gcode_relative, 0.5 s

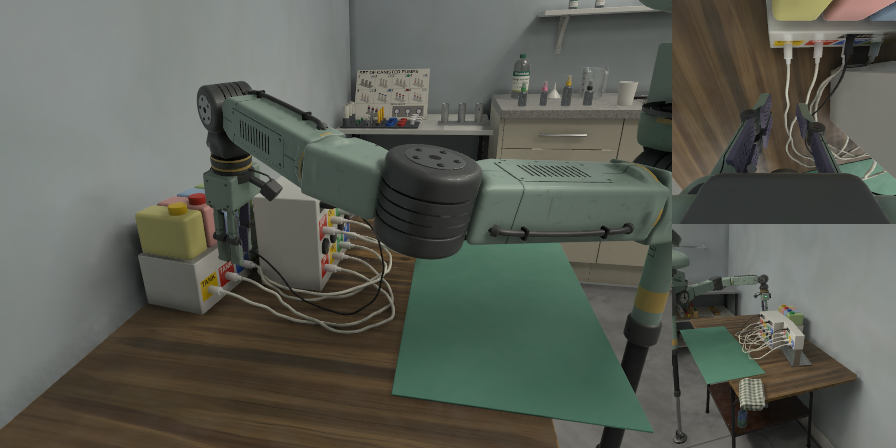R 813 -250 903, 6 -14 -99, -50 -86 9, 32. Base. Camera 710 484 1229, -9 -92 -37, -99 11 -4

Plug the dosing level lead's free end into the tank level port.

G91 G1 X-72.8 Y-30.8 Z-36.4 A2.3 B6.0 C8.3 S32.0
